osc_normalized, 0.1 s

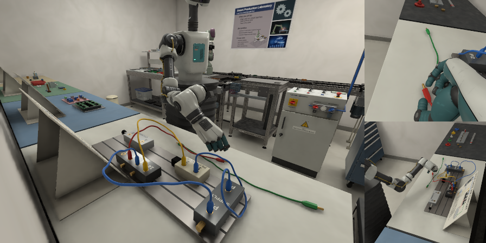R 610 -246 47, 1 42 -91, 100 1 2, 13, tips 17 27 106, 17 67 108, 6 43 74, -10 40 66, -21 39 60. Base. Camera 1033 -638 385, -81 44 -38, 47 88 0

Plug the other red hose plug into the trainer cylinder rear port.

[-0.007, -0.018, 0.004, 0.002, 0.001, -0.111, 0.73, 0.000, 0.000, 0.000, 0.000, 0.000, 0.000, 0.000, 0.000, 0.000, 0.000, 0.000, 0.000, 0.000, 0.000, 0.000, 0.000, 0.000, 0.000]
